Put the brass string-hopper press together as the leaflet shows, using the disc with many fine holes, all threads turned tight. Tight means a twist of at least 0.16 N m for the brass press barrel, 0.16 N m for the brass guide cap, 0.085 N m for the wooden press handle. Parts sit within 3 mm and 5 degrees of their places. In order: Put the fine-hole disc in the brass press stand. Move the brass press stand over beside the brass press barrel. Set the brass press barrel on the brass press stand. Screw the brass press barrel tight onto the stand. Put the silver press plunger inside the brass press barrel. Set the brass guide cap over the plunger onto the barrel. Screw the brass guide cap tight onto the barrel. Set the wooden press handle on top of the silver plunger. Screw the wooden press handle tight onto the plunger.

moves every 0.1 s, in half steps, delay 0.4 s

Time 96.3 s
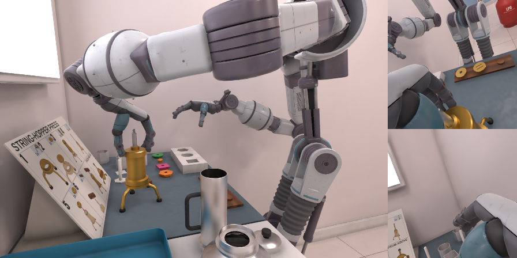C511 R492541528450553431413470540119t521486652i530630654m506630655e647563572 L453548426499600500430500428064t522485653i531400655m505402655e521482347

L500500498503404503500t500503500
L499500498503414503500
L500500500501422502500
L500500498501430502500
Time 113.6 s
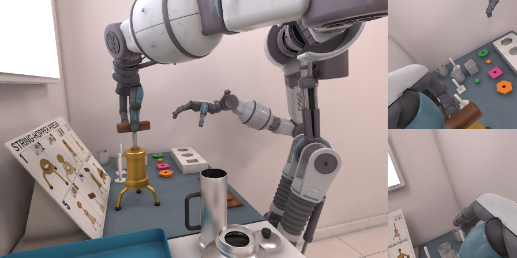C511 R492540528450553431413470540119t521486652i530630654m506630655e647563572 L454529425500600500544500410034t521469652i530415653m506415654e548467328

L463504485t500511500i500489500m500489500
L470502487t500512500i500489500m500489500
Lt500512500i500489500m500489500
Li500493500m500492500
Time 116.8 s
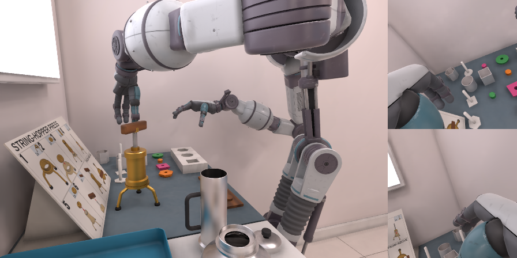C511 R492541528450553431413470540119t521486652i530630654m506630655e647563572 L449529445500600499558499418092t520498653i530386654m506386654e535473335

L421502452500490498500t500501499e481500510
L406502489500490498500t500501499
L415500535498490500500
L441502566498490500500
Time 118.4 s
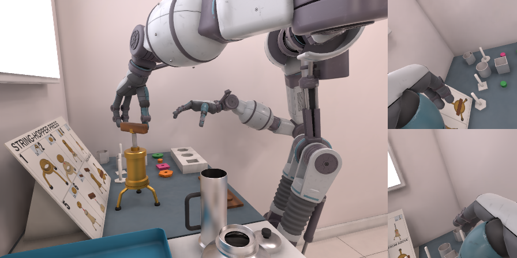C511 R492540528450553431413470540119t521486652i530630654m506630655e647563572 L451529430500600500578500438092t522498654i530386654m506386654e547467328

L449500572498490500500
L487498585498490501500
L534498578498490501500t501499500
L567498554500490502500
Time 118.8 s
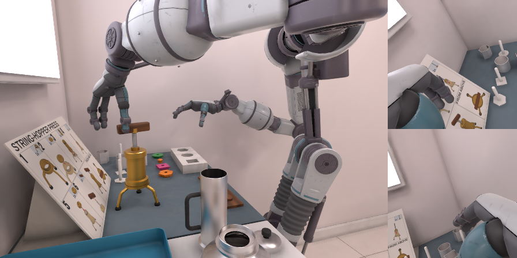C511 R492541528450553431413470540119t521486652i530630654m506630655e647563572 L437529425500600501582500443093t521499654i530386654m506386654e543468330

L584500510500490502500
L584500469500490502500
L560502430500490500500
L526500412502490499500
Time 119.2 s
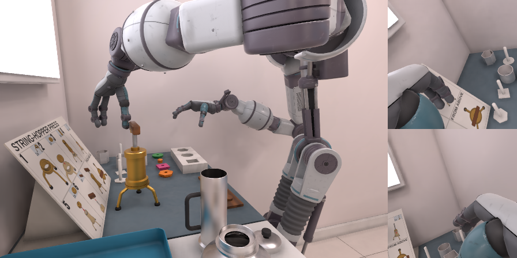C511 R492541529450553431413470540119t521486652i530630654m506630655e647563572 L438529441501600500586499449092t521498653i530386654m506386654e532474337

L479500410500490498500t500501500
L442500426500490498500e510484492
L416502463500490498500
L407500502500490500500
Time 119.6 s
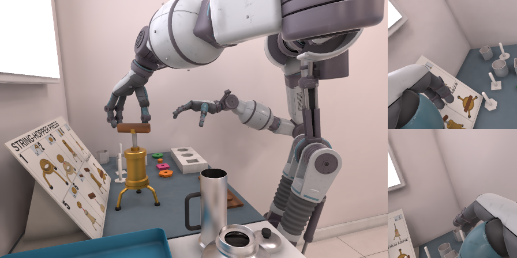C511 R492540528450553431413470540119t521486652i530630654m506630655e647563572 L450529431499600500590501456091t522497653i530386654m506386654e546468329

L425500547500492500500
L453500573498490501500t499500500
L499498586498490501500
L539498577500490502500t500499501
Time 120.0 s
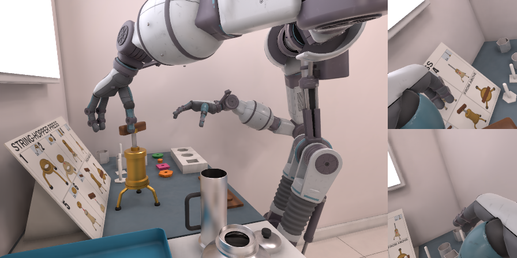C511 R492541528450553431413470540119t521486652i530630654m506630655e647564572 L436529422501600501592500462093t522499653i530386654m506386654e542469330

L573498545500490502500
L589500507500490502500e537484474
L579500462500490500500e562466457
L557500427500490500500
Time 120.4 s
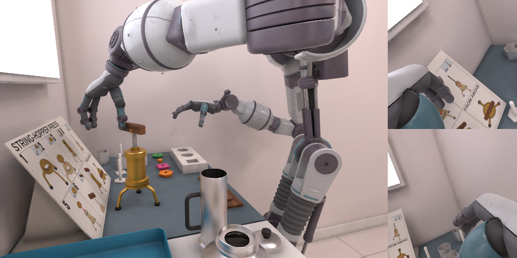C511 R492541528450553431413470540119t521486652i530630654m506630655e647564572 L433529436501600500595499468092t521499653i530386654m506386654e532475338

L517502407500490498500t500502499
L477502408500490498500
L436502433500490498500
L414500465500490500500
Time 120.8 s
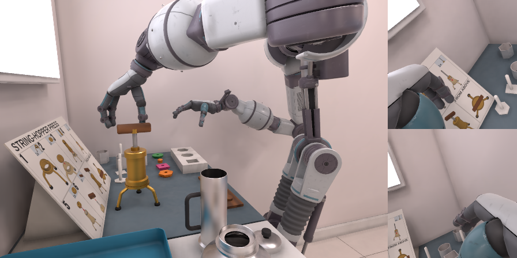C511 R492540528450553431413470540119t521486652i530630654m506630655e647563572 L448529432499600500597501475091t522497654i530386654m506386654e542470331

L417500504500490500500
L434498527498490500500
L459500539
L479494536t500498500i500503500m500502500
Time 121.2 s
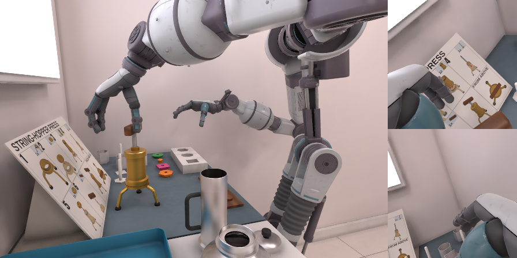C511 R492540528450553431413470540119t521486652i530630654m506630655e648563572 L440529418500600501598500482094t522500653i530386654m506386654e545468329

L493478519i500506500m500505500
L506458501i500509500m500509500e499482496
L530450489i500510500m500510500
L555456485i500511500m500511500
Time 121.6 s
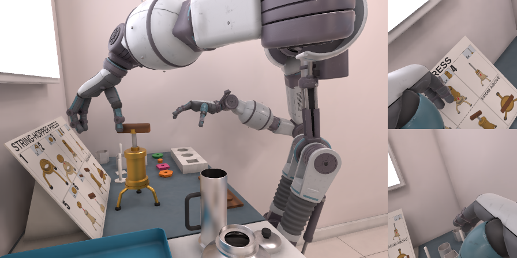C511 R492541528450553431413470540119t521486652i530630654m506630655e647563572 L430529423501600500599499486093t521499653i530386654m506386654e535473335

L582468483i500511500m500511500
L595480484i500511500m500511500
L588490486t500493501i500502500m499500500
L566494489t501479500i500508499m500502499
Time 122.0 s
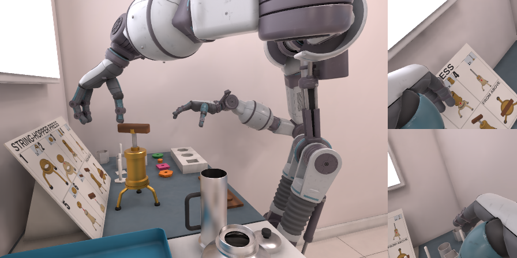C511 R492541528450553431413470540119t521486652i530630654m506630655e647563572 L434521422500600500599500486080t521498653i530398654m506397654e538469333

L536498494t500496500i500502500m500502500
Lt500499499i500503500m500505500
Lt500501500m500504501
Lt500494500
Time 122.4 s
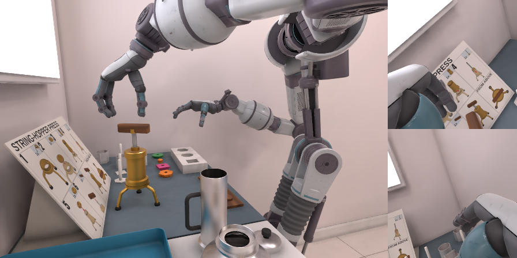C511 R492540528450553431413470540119t521486652i530630654m506630655e647563572 L451518420499600500599500486065t521491654i530406654m506404654e551463326

Lt500490500
Lt500489500
Lt500494500
Lt500495500
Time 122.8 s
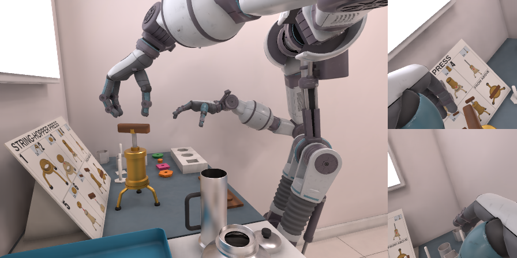C511 R492541528450553431413470540119t521486652i530630654m506630655e647563572 L453518420500600500599500486057t521486653i530409654m506409655e552462325

L501504502500498500500t500492499i500505500m500503499
L502512511500494500500t500499500i500499500m500500499
L504520517500490498500t500499500i500499500
L503528521500488498500i500498500m500499500
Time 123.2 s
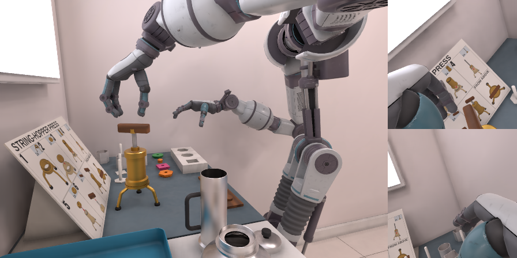C511 R492540528450553431413470540119t521486652i530630654m506630655e647563572 L453518420500600500599500486047t522477653i530409654m506409655e552462325

L502530517499488498500
L502530511
L501524502
L502522499
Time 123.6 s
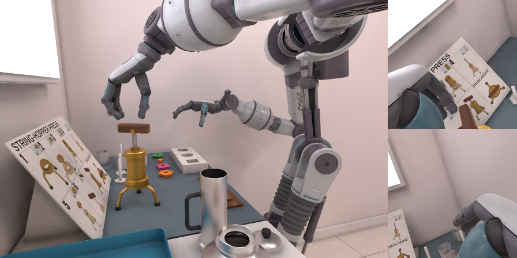C511 R492541528450553431413470540119t521486652i530630654m506630655e647563572 L454521422501600500600499492044t521474653i530410654m506410654e549465327

L502526499500506498500i500499501
L498526500500518498500i500499501
L498526500499530498500
L498526500499538498500
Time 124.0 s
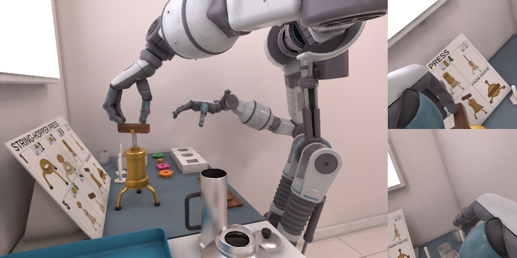C511 R492540528450553431413470540119t521486652i530630654m506630655e647563572 L454524424501600500600499495043t521474653i530410654m506410654e547466328

L498526500499540498500
L498524500499540498500i501498501
L500524500499538498500
L500524500499538498500t499500501
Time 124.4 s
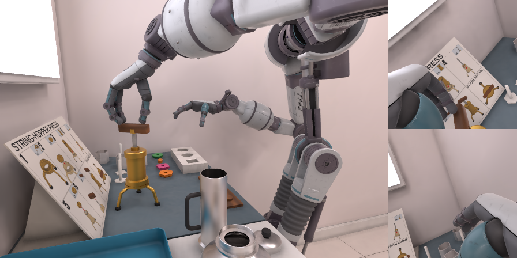C511 R493541528450553431413470540119t521486652i530630654m506630655e648563572 L453524424500600500598500478043t522474653i529411654m506410654e550465327

L500524502499540498500t498500501
L500526502499540498500i502497501e495500503
L500526502499534498500t497501500e496498501
L500526500498520500500t496500500
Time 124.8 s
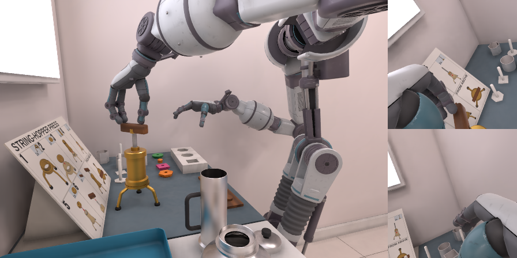C511 R492541528450553431413470540119t521486652i530630654m506630655e648563572 L453524424500600500590500457043t523474653i529411654m506410654e551464326

hold
L500526498498504500500t496500500i501497502
Lt495500500
hold
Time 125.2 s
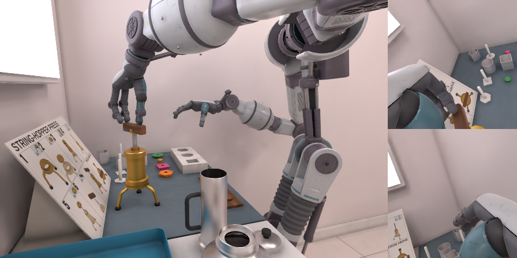C511 R492541528450553431413470540119t521486652i530630654m506630655e647563572 L453524425501600500578499437044t523475654i530411654m506410654e551463326

L501526496i501496501
L501522496t495499499i501495500
L501516496497502497500
L499500496t495503499i501492500m500497500
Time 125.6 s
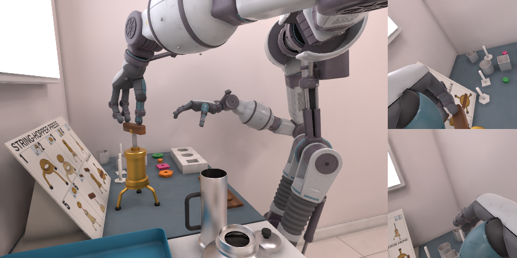C511 R493541528450553431413470540119t521486652i530630654m506630655e647563572 L453524425500600500577500436044t522475654i530411655m506410654e551463326

L498478493t497508499i501488500m500493500
L492450482t501511500i500484500m500490500
L487428468t503511500i499490499m500490500
L485426453t503507501i499497500
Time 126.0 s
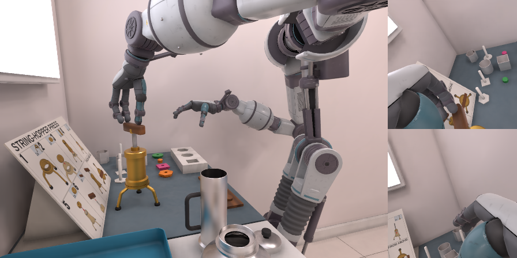C511 R492541528450553431413470540119t521486652i530630654m506630655e647564572 L453524425501600500577499436045t518474653i531409655m506409654e551463326

L483432444i499502500
L482446448t501501500
L484464463t501500500
L490484481
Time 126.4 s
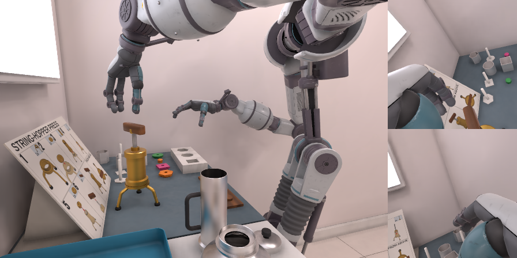C511 R492540528450553431413470540119t521486652i530630654m506630655e647564572 L451511419501600499576499436070t520486653i530394654m506398654e553460325

hold
hold
hold
hold
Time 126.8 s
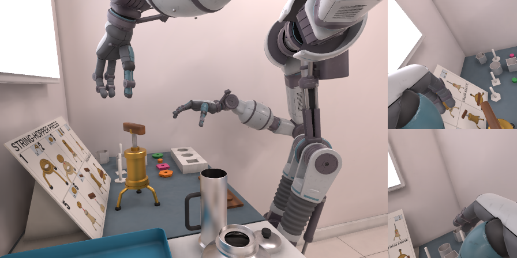C511 R492540528450553431413470540119t521486652i530630654m506630655e647563572 L448503411501600499576498436070t521487653i530396655m506397654e555458324

L500502500
hold
L500504500
hold
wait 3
